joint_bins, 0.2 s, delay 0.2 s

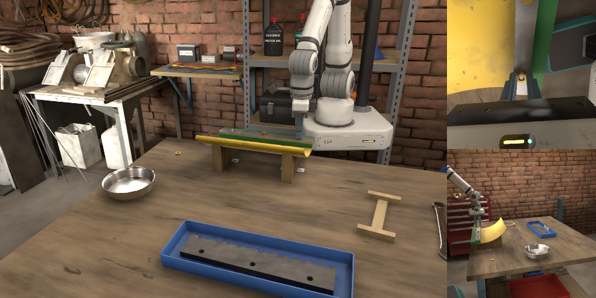R joints 29 10 126 0 45 -109, 401 -192 100, 0 0 -100, -99 17 0, 16. Torso joints 421. Base. Camera 1416 -352 529, -90 -7 -43, -6 100 -4

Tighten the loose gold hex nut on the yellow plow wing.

128 128 128 128 128 213 19 128 128 128 128
